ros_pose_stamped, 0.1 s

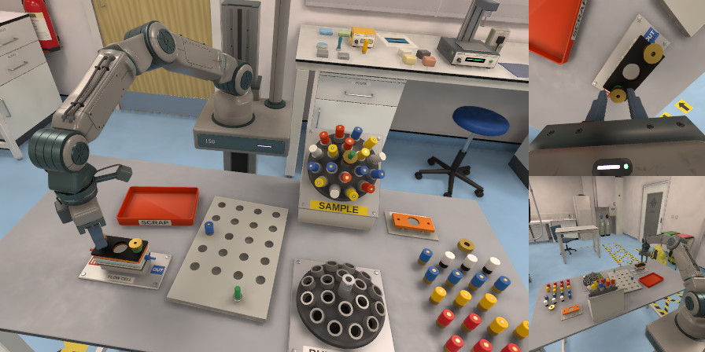R 707 -185 103, 0 1 -100, 77 63 1, 34. Camera 1119 184 653, -77 -4 -63, -9 99 5
pose: {position: {x: 0.7073, y: -0.1848, z: 0.1032}, orientation: {x: -0.429, y: -0.903, z: -0.004, w: 0.001}}
gripper: {position: 0.0336}

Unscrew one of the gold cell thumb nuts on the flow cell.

pose: {position: {x: 0.7076, y: -0.1843, z: 0.1021}, orientation: {x: -0.652, y: -0.759, z: -0.004, w: 0.000}}
